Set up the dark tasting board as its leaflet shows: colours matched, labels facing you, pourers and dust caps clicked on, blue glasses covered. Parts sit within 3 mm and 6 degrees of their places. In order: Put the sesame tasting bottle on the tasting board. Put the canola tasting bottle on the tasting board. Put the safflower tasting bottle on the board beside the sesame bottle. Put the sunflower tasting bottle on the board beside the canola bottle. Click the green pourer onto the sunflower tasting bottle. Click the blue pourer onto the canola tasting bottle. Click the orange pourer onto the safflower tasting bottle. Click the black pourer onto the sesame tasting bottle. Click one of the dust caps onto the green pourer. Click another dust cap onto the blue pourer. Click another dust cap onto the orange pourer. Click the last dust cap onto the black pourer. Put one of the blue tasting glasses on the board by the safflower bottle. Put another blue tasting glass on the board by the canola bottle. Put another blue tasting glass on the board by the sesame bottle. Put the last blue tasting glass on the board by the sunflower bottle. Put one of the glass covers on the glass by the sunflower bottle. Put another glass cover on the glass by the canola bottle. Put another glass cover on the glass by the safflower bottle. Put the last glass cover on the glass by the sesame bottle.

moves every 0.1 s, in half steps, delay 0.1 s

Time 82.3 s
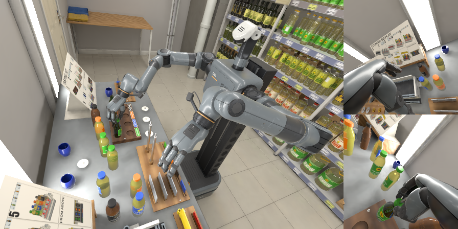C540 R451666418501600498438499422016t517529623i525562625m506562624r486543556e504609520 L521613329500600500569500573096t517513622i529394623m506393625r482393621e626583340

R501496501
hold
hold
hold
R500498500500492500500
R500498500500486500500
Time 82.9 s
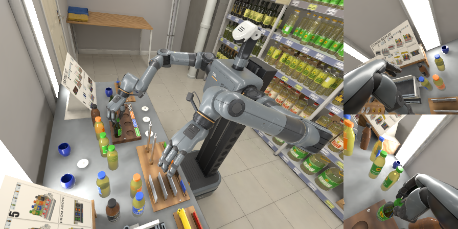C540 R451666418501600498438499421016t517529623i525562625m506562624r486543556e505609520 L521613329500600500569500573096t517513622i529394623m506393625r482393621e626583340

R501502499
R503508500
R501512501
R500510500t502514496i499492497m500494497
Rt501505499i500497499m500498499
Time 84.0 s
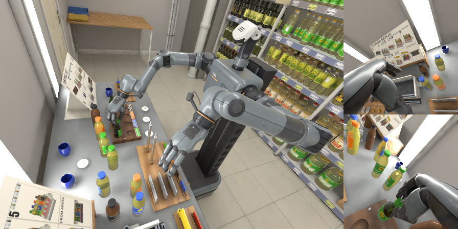C540 R451668418501600498443499418022t517526623i525565625m506565624r486543556e505610520 L521613329500600500569500573096t517513622i529394623m506393625r482393621e626583340

Rt500498500i500504500m500505500r500497506
Rr500498506
Rr500499505
Rr500500504
hold
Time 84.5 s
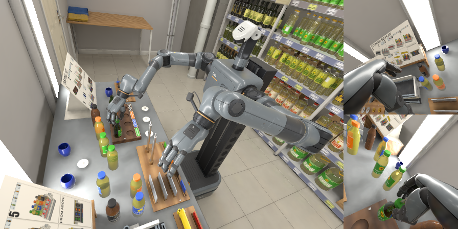C540 R451668418501600498443499418031t517523623i526570625m506571625r487540564e505610520 L521613329500600500569500573096t517513622i529394623m506393625r482393621e626583340

hold
R500492500
R500480500t500498500i500502500m500502500
R499460501
R500444506e497470506
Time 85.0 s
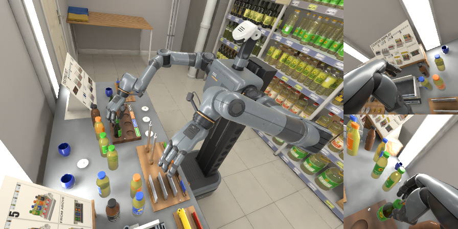C540 R451665418501600498443499418032t517523623i526571625m506572625r487540566e504609520 L521613329500600500569500573096t517513622i529394623m506393625r482393621e626583340

R497430520500504500500e500460520
R493424535501508499500
R485434561501512499500
R481454582500518500500
R478470599499522499500
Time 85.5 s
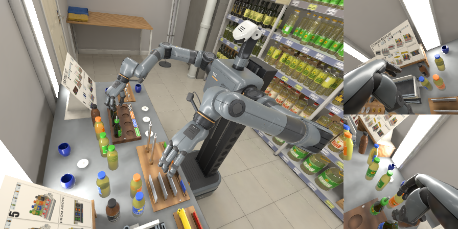C540 R449648428501600498437499422035t517521623i526572625m506573625r487540566e505601527 L522614329500600500569500573096t517513622i529394623m506393625r482393621e626582340

R476484606501522499500
R476496606501522499500e527484564
R475504608501522499500e530484561
R474510606501524499500e533488558
R475514608501524499500e533490552
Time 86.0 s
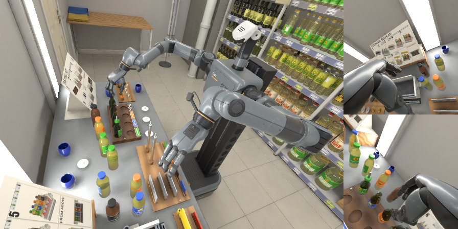C540 R442645457501600498422500437035t517521623i526572625m506573625r487540566e512597546 L521613329500600500569500573096t517513622i529394623m506393625r482393621e626583340

R475518608503522500500e533490547
R475516608501522501500
R475520608501524499500
R475520605501524499500
R475524605501524501500
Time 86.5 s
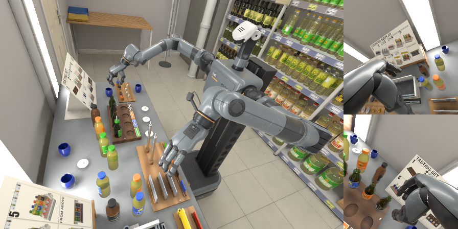C540 R435650486501600499410501456035t517521623i526572625m506573625r487540566e522594559 L521613329500600500569500573096t517513622i529394623m506393625r482393621e626583340

R475526605501522501500
R476528603503522500500
R476528603500522500500
R476528606500524500500
R475528605501524501500
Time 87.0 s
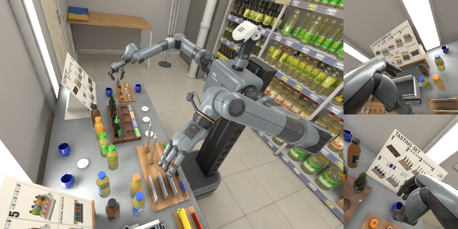C540 R428658515501600499403501476035t517521623i526572625m506573625r487540566e528594566 L521613329500600500569500573096t517513622i529394623m506393625r482393621e626583340

R476530603503522500500e506500506
R475534602501522501500e504504504
R475538599501522501500e497510500
R478548596501520501500
R478550593501520501500
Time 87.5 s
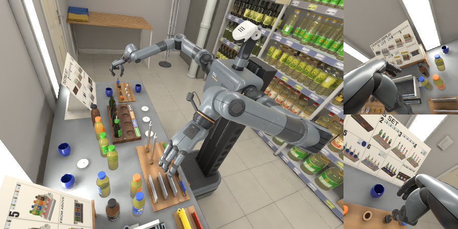C540 R421667542501600500400501497035t517521623i526572625m506573625r487540566e530595568 L521613329500600500569500573096t517513622i529394623m506393625r482393621e626583340

R479550592501520501500
R481550582500518500500
R485550569500516500500
R490542544501510501500
R494530520
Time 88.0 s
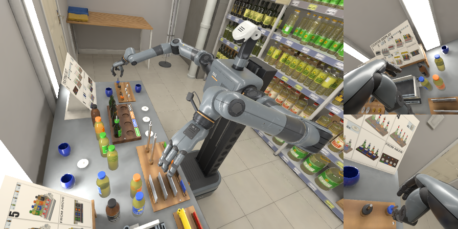C540 R416681564501600500401501514035t517521623i526572625m506573625r487540566e526603565 L521613329500600500569500573096t517513622i529394623m506393625r482393621e626583340

R499518504501502501500
R500506500
hold
hold
hold
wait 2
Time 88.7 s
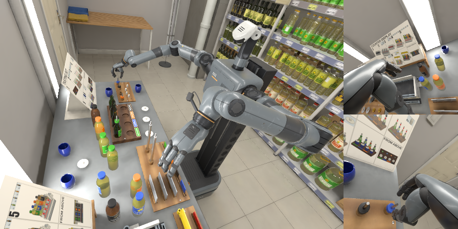C540 R416684565500600500401500515035t517521623i526572625m506573625r487540566e525606564 L521613329500600500569500573096t517513622i529394623m506393625r482393621e626583340

R500500500
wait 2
R500506500
R501512499
R501520499
R500526500
R500530500
R500530500
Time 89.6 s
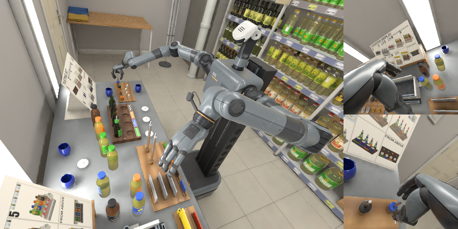C540 R416688565500600500401500515035t517521623i526572625m506573625r487540566e525608563 L521613329500600500569500573096t517513622i529394623m506393625r482393621e626583340

R500526503
R500520500
R500514500
R500510500t500502500i500497500m500497500
R500508500t500504500i499495500m500495500
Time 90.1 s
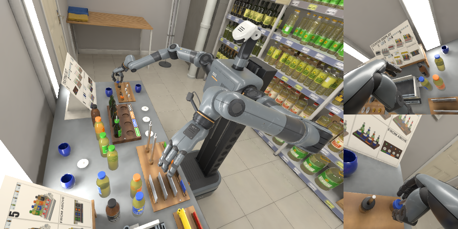C540 R416695565500600500401500515035t517521623i526572625m506573625r487540566e524612561 L521613329500600500569500573096t517513622i529394623m506393625r482393621e626583340

Ri499495500m500495500
Rt500504500i499494500m500495500
Rt500503500i499494500m500495500
Rt499503500i499494500m500495500
Rt499503500i499494500m500495500
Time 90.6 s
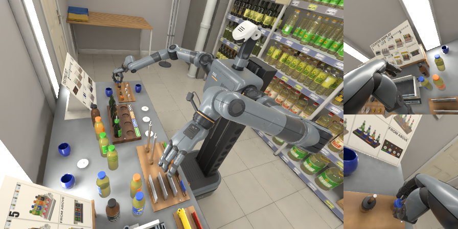C540 R416696565500600500401500515023t517526623i525565625m506566625r487540566e523612561 L521613329500600500569500573096t517513622i529394623m506393625r482393621e626583340

Rt500503500i500499500m500495500
Ri500497499m500498499
Rt501511497i499494497m500496497r500501498
Rt502516495i499490497m500493496r500500497
Rt501513497i499493498m500495498
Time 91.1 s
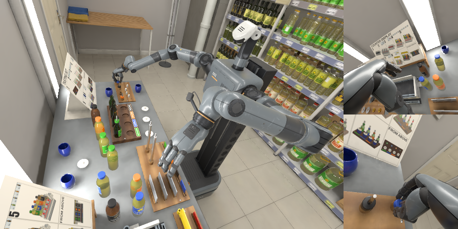C540 R416696565500600500401500515017t517528623i525561625m506563624r487540565e523612561 L521613329500600500569500573096t517513622i529394623m506393625r482393621e626583340

Rt501513497i499492498m500493498r500500497
Rr500500497
R500492500t502514496i499491497
R501480499r500500497
R503456497t502515496m500493497e507466513
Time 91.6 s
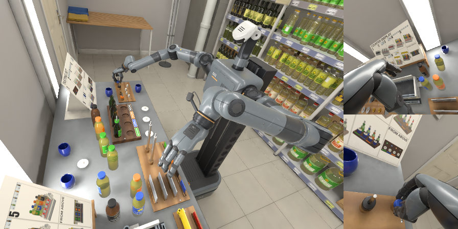C540 R416695565500600500401500515017t517529623i525561625m506562624r487540561e523612561 L521613329500600500569500573096t517513622i529394623m506393625r482393621e626583340

R503434492r500501497
R506420475t502516495i499491497m500492497
R510414456t502517495
R513414445t502518495i499490497r500501499
R514416435t502518494m500491496
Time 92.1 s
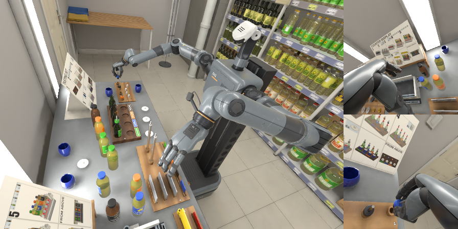C540 R417678560500600501401500515016t517529623i525561625m506562624r487541558e527602566 L521613329500600500569500573096t517513622i529394623m506393625r482393621e626583340

R515420428r500501499
R517426424499500499500r500501499
R517438415
R518452405
R521462400
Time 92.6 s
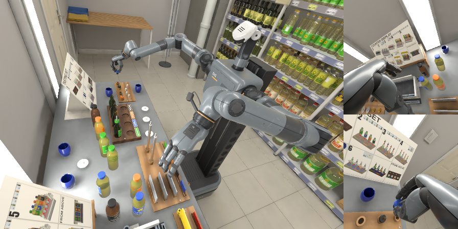C540 R421658540500600500401500515016t517529623i525561625m506562624r486543556e530594568 L521613329500600500569500573096t517513622i529394623m506393625r482393621e626583340

R521468397e486492486
R522474395
R521472394
R522474395
R521474397
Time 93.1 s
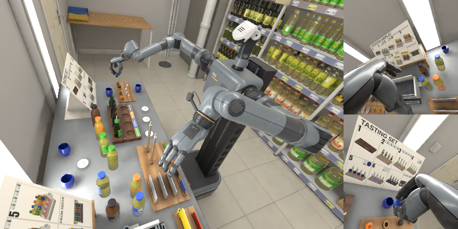C540 R427649512500600500401500515016t517529623i525561625m506562624r486543556e526593563 L521613329500600500569500573096t517513622i529394623m506393625r482393621e626583340

R521476394
R522478395e463502455
R522480392e462500448
R522486392
R522492392
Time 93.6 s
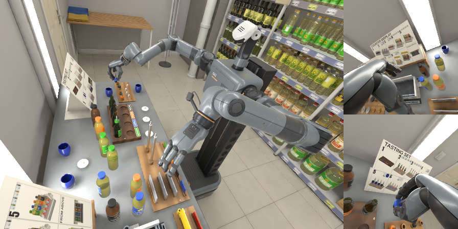C540 R434642481500600500401500515016t517529623i525561625m506562624r486543556e514595549 L521613329500600500569500573096t517513622i529394623m506393625r482393621e626583340

R521498394
R522512398
R522526401e473514431
R519536404500500503500e477516432
R518538408e480520429
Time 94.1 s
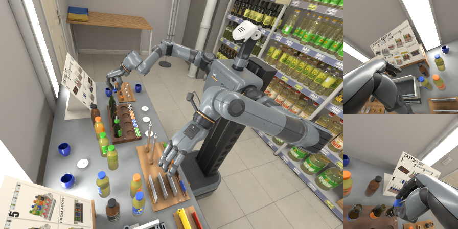C540 R439644456500600500401500515016t517529623i525561625m506562624r486543556e507598534 L521613329500600500569500573096t517513622i529394623m506393625r482393621e626583340

R517544424e486522438
R513546442
R508544469
R503534489
R500522500
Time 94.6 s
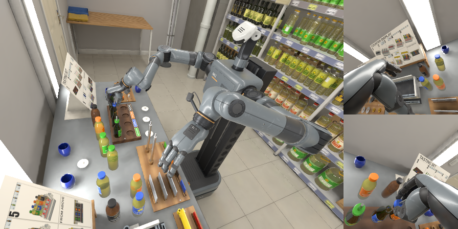C540 R443656437499600500401499515016t517529623i525561625m506562624r486543556e504604519 L521614329500600500569500573096t517513622i529394623m506393625r482393621e626583340

R500508503
hold
hold
R501502499
R503508497
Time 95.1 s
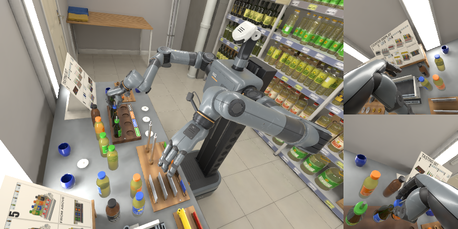C540 R443658437499600500401499515016t517529623i525561625m506562624r486543556e504605519 L521613329500600500569500573096t517513622i529394623m506393625r482393621e626583340

R501512499
R500514500
R500514500
R501512501
R500510503
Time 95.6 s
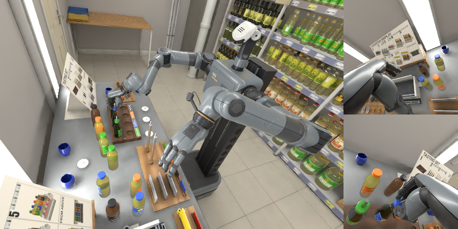C540 R443662437499600500401499515016t517529623i525561625m506562624r486543556e504607518 L521613329500600500569500573096t517513622i529394623m506393625r482393621e626583340

R499510501
R499512501
R499512501
hold
hold
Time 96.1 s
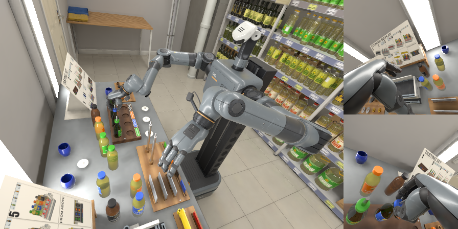C540 R443665437499600500401499515016t517529623i525561625m506562624r486543556e504608519 L521613329500600500569500573096t517513622i529394623m506393625r482393621e626583340

hold
R501506501
R503514500
R501520499
R500520500
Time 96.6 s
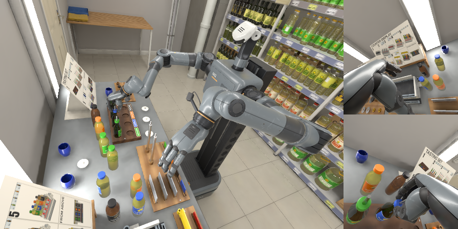C540 R443667437499600500401499515016t517529623i525561625m506562624r486543556e504609518 L521613329500600500569500573096t517513622i529394623m506393625r482393621e626583340

R500518500
R501522501
hold
R500518503
R500508503
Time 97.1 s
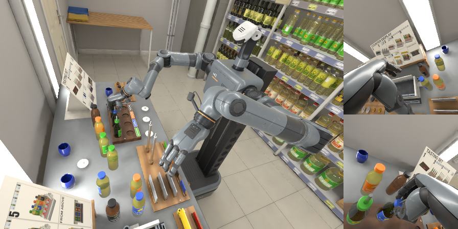C540 R443668437498600499401498515016t517529623i525561625m506562624r486543556e504610518 L522613329500600500569500573096t517513622i529394623m506393625r482393621e626583340

R501498501
R500492500e499488499
R499486501
hold
hold
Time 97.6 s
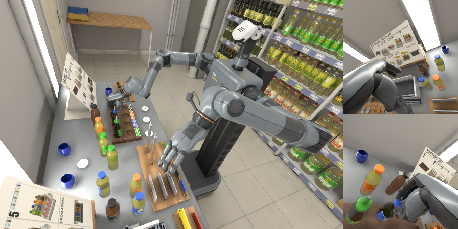C540 R443666437499600500401499515016t517529623i525561625m506562624r486543556e504609518 L521614329500600500569500573096t517513622i529394623m506393625r482393621e626583340

hold
hold
R500504500500496500500
R501508499500492500500
R501508501
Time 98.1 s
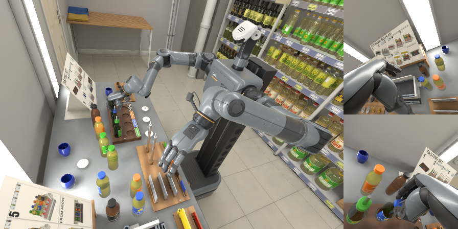C540 R443667437499600500401499513016t517529623i525561625m506562624r486543556e504608519 L521614329500600500569500573096t517513622i529394623m506393625r482393621e626583340

R501506501t501514496i499492497m500493497
Rt500505499i500497499m500498499
Rt500499500i500501500m500501500
Rt500499500i500501500m500501500
Rt500498500i500502500m500502500
Rt500498500i500502500m500502500
Rt500494500i501507500m500506500r500499502
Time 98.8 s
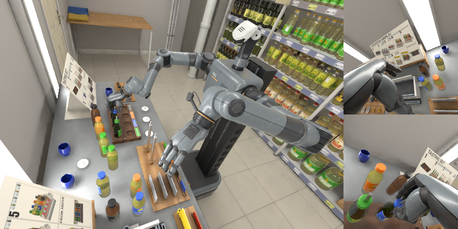C540 R443668437499600500401499512021t517526623i525564625m506565624r486543556e504609519 L521613329500600500569500573096t517513622i529394623m506393625r482393621e626583340

Ri501509500m500506500r500499505
Rt500497500i501506499r500497506
Rt500501500r500498507
Rr500499505
Rr500500504
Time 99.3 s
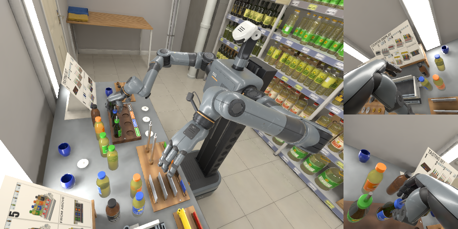C540 R443668437499600500401499512031t517523623i526571624m506571624r487540564e504609519 L521613329500600500569500573096t517513622i529394623m506393625r482393621e626583340

hold
hold
R500492500
R500484500t500497500i500502500m500502500
R500466500
R501452504
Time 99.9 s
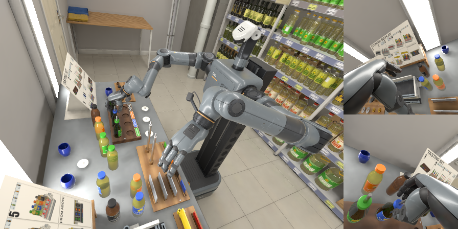C540 R443665437499600500401499511033t517522623i526572624m506572624r487540566e504608519 L521613329500600500569500573096t517513622i529394623m506393625r482393621e626583340

R499448518
R496452535501498499500
R496460558e509474551
R493464578e514472568
R492476591499498499500e522478581
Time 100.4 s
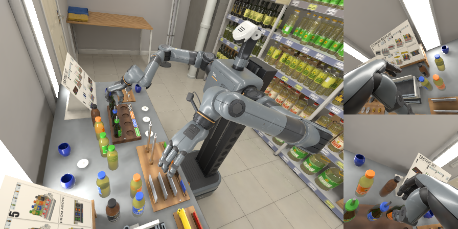C540 R442653447499600500401499511036t517521623i526573624m506573624r487540566e506601530 L521613329500600500569500573096t517513622i529394623m506393625r482393621e626583340

R492482596e529482582
R493490598e533480575
R493500600501498499500
R490510598
R490518595500498500500
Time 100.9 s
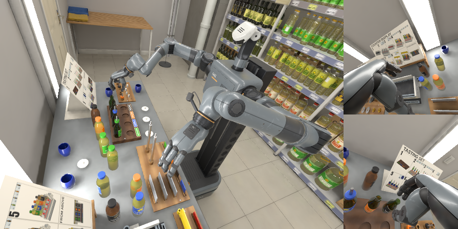C540 R440650470500600500400500509036t517521623i526573624m506573624r487540566e513598547 L521614329500600500569500573096t517513622i529394623m506393625r482393621e626584340

R492534593
R493546589501498499500
R495558582
R493564575
R493572572500498500500
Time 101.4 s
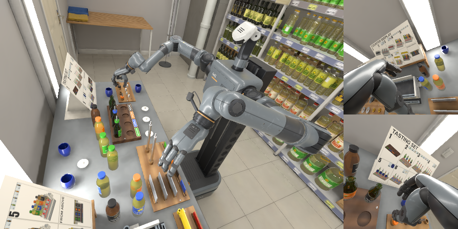C540 R438662497500600501400500507036t517521623i526573624m506573624r487540566e524598562 L521613329500600500569500573096t517513622i529394623m506393625r482393621e626584340

R493574566e517504517
R496574558e510506510
R496568547e507516510
R499556530
R500538514
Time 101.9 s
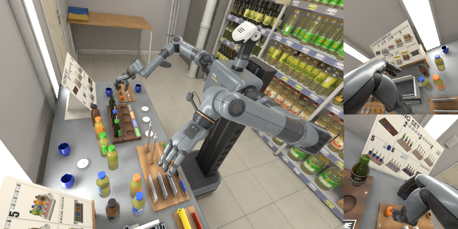C540 R437679511501600501400500506036t517521623i526573624m506573624r487540566e527600565 L521613329500600500569500573096t517513622i529394623m506393625r482393621e626583340

R500520503
hold
hold
hold
R499504501
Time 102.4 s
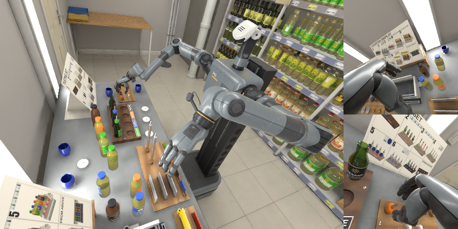C540 R436685513500600500400500506036t517521623i526573624m506573624r487540566e527602565 L521614329500600500569500573096t517513622i529394623m506393625r482393621e626582340

R499510501499500501500
R500520500
R500528500
R500532500
R500530500
